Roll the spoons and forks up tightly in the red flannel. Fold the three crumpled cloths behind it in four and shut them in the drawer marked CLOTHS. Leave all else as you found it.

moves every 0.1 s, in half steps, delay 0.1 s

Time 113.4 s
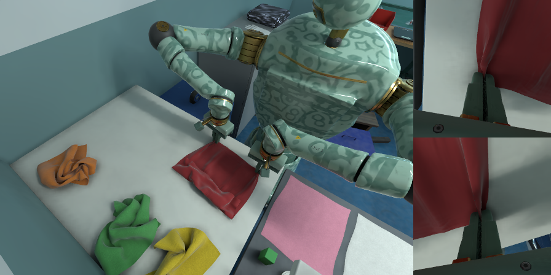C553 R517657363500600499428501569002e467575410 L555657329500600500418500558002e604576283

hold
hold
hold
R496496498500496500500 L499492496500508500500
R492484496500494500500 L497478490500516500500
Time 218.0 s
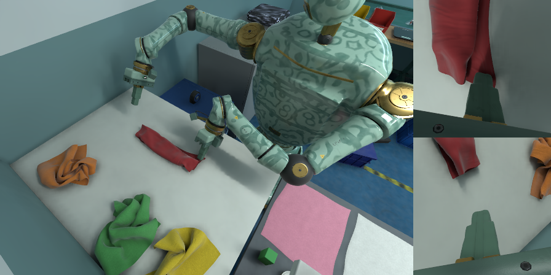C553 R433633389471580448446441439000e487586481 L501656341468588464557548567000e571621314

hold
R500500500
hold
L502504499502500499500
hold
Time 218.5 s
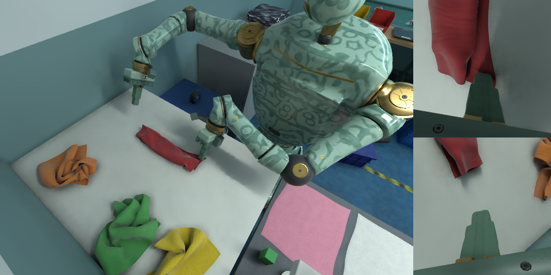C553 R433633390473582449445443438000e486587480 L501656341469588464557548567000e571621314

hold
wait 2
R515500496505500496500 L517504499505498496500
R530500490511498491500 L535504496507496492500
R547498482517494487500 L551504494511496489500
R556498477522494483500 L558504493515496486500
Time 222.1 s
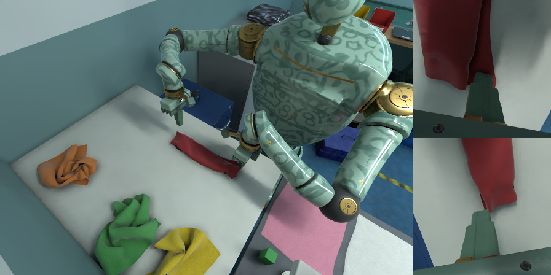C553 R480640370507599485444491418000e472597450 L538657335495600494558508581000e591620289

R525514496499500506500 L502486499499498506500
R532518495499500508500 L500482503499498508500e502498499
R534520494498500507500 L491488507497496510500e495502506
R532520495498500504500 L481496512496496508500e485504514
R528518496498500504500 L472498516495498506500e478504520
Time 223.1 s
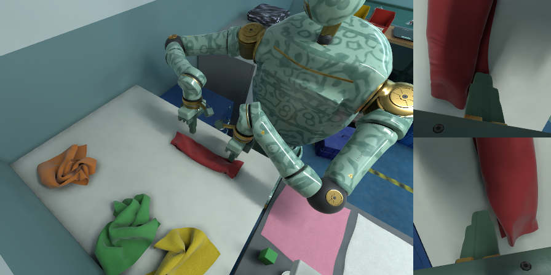C553 R493648367500598483444485418000e472602446 L529655340485598489554517583000e584620295

R521522491498500504500 L472506506501500502500
R517522492500500503500 L481510502
R511518494 L490512500
R505514496 L496510501
hold
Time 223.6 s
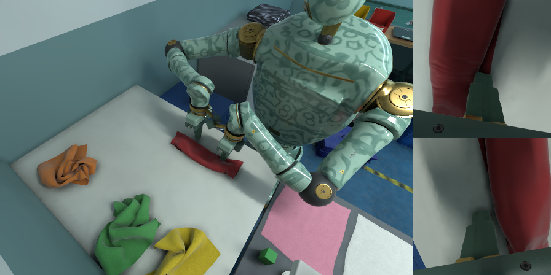C553 R498654365497598482445483418000e472605442 L522657342485598489553517583000e581622300

R500502500
hold
hold
hold
hold
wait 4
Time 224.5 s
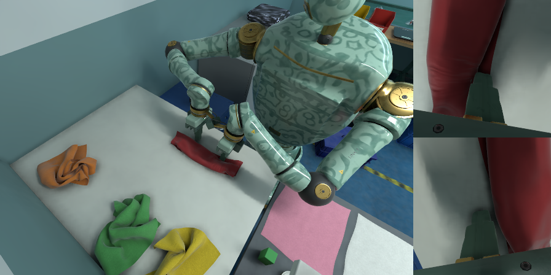C553 R498655364497598482445483418000e472606442 L522657342484598489553518583000e581623300

hold
hold
R499500498502500499500
R496502495505500496500 L500504500500500500510
R494502489 L502504499500500500506
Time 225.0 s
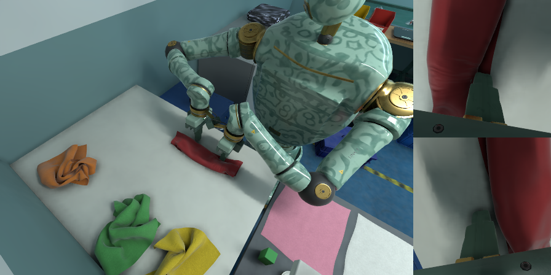C553 R498655364497598482445484418000e472606441 L522657342484598489553518583000e581623300

R492502486503500500500 L500504497500500500509
R490500487 L499504496
R492500486 L499504496500500500507
R490498487 L498504494
R491498489 L498504494500500500506
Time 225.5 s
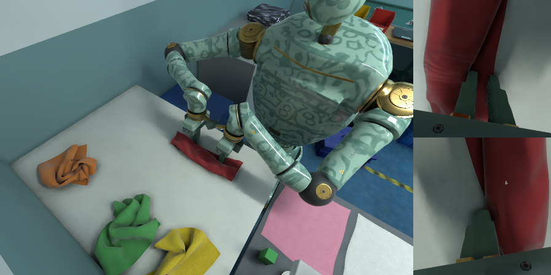C553 R496656361498599485445486418000e472606438 L522657341484598489553518583014e581622300

R493500488 L497504492502500499500
R493500488 L498506494503500498505e504512505
R494500489 L498504494505500496500
R494500492 L498504494505500496500
L498504494503500498500
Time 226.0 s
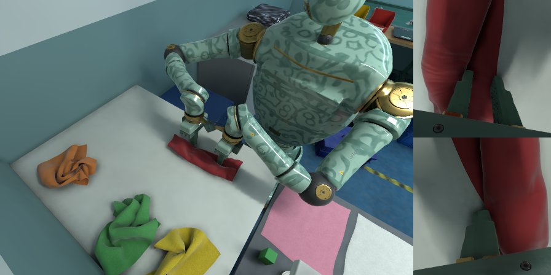C553 R494656358498599485445486418000e472606435 L521657340486599492554515583024e581623300

R498498497
L502504499502500499500
hold
hold
hold
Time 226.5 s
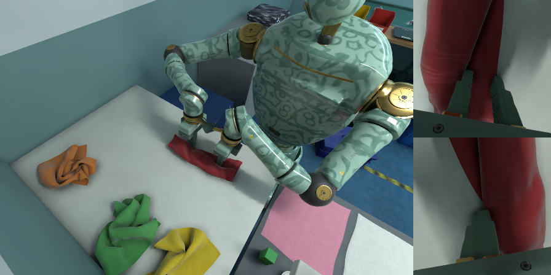C553 R493656357498599485445486418000e472606435 L521657339487599494554512583024e582624300

hold
hold
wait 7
L500504497500500500505
L499504496503500500510
L498502494504500502500
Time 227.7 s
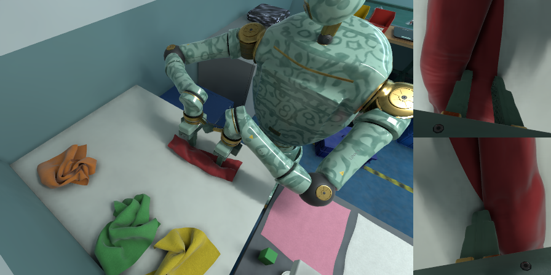C553 R493656357498599485445486418000e472606435 L520657339487599494554512583034e582624300

L499504496504500502505
L498504494504500502500
L498504494505500504504
L498502494505500504500
L499502496
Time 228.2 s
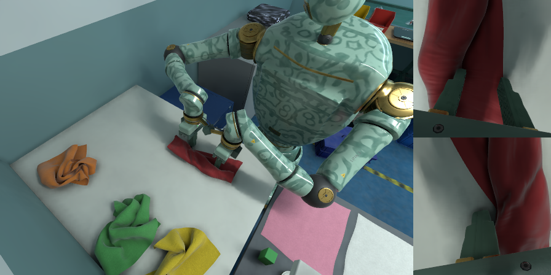C553 R493656357498599485445486418000e472606435 L520657338485599499554509584042e583626300

L499504496501500502500
L499502498502500503500
hold
L500502497500500500503
hold
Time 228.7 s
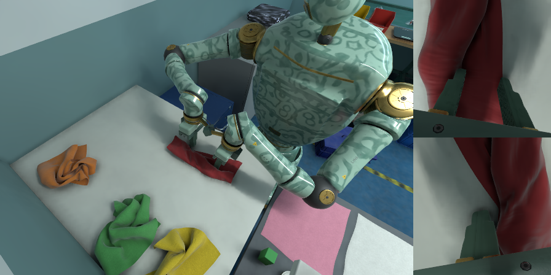C553 R493656357498599485445486418000e472606435 L519657337483599501554508584042e585627300

hold
hold
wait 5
R506498495
R511498491
R517496487 L500502500501500502500
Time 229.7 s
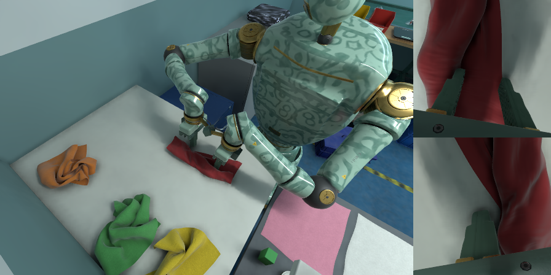C553 R494656357498599485444486418000e472606434 L519657337484599501554508584044e585627300

R519496482 L500502500502500503500
R518496478500500503500 L502502499504498505500
R517498477498500504500 L502502499502498506500
R514500476498500504500 L502502499503500508500
R509500475499500506500 L500502500506500508500
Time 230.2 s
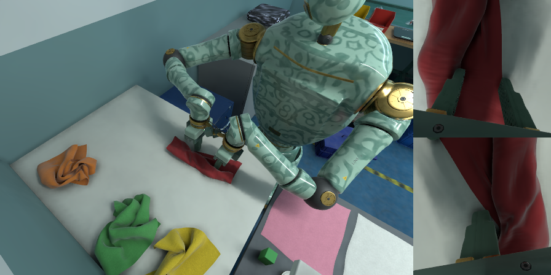C553 R499655351496599484445485418000e472607428 L519657337480598503554508584044e586629299

R503502478 L500502500505500506500
R498504481500500503500 L502502499502500506500
R497508490
R499508496
L500502500500500500500
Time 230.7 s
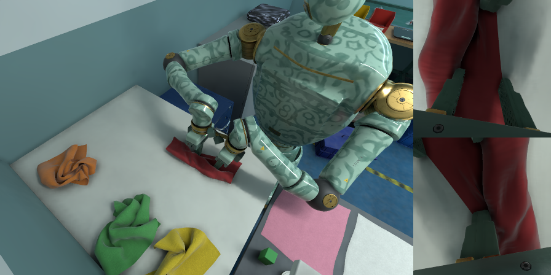C553 R499656347494599484445483418000e472608422 L519657337475597506553508584044e589632299

hold
hold
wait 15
R501502502500500500510
R502502503500500500509
hold
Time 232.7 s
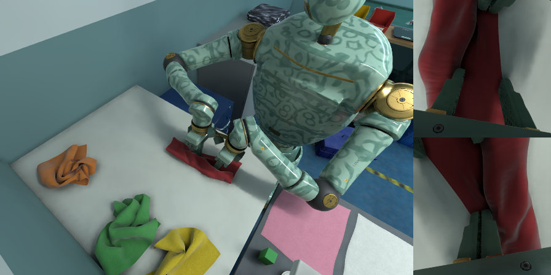C553 R499656347493598484445483418010e472608422 L519656337475597507553508584044e589632299

R504502505500500500506
hold
R504502505500500500512
R504502505503500498500
R504504505505500496506
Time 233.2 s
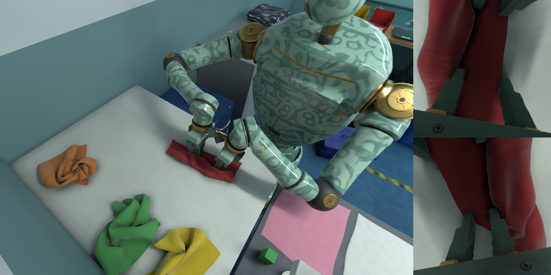C553 R500656348494598484445483418019e472608422 L519657337475597507553508584044e589632299

R504504505505500496500
R504504505505500496506
R504502505505498496500
R502502503504498499505
R502502503504500499500
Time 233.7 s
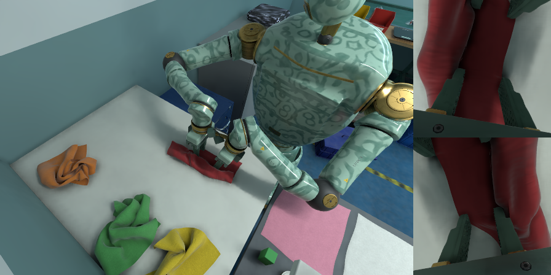C553 R500656348497599488445488417035e472607422 L519657337475597507553508584044e589632299

hold
R500502503502500499500
R500502503502500499500
hold
R501502502500500500503
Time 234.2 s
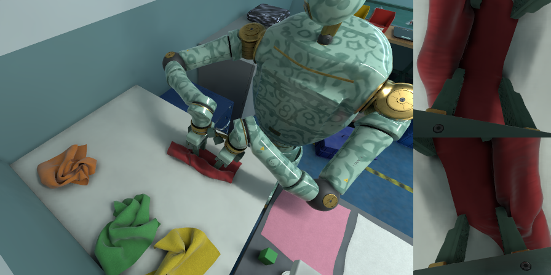C553 R500656349498599490445490417035e472606421 L519657337475597507553508584044e589632299

R501502502500500500503
hold
R501502502500500500497
hold
hold
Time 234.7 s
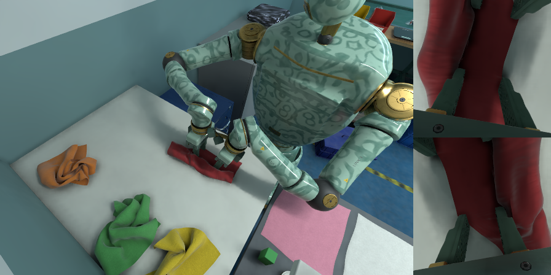C553 R500656349498599490445491417035e472606421 L519657337475597507553508584044e589632300

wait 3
R500496500498500501497
R498490501497500502494
R492490503495500504494
R485496507495500506494
R480500510498500507494
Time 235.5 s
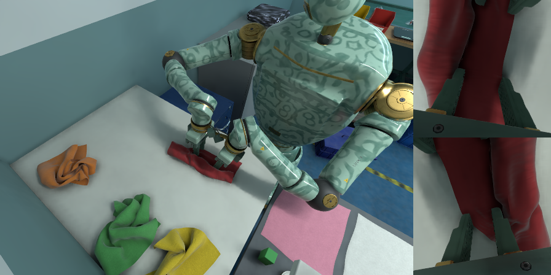C553 R499655349496599488445487418023e472606422 L519657337475597507553508584044e589632299

R479500512499500506494
R477498513499500506494
R476500511499500506494
R479500509501500504495
R482502506500500503497
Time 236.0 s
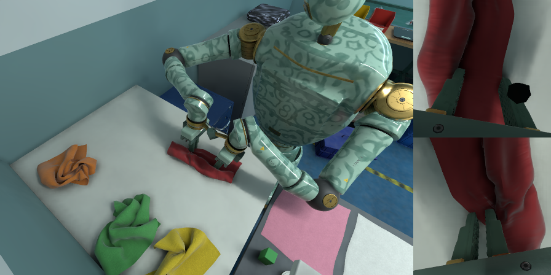C553 R493655352490599487446484418007e471605427 L519657337475597507553508584044e589632299

R486502505500500503497
R490500503
hold
hold
hold
